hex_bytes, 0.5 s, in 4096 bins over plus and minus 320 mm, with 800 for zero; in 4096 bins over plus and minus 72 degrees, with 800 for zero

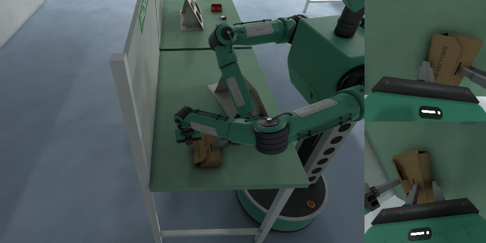R 160 942 750, -58 82 -5, 81 58 5, 37. L 28 938 742, 13 99 0, 99 -13 6, 0. Base. Camera 980, -1 72 70, 100 1 0

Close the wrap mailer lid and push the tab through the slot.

800800800800800800A9B80384D7EA7A97FE7FBFFF800800800
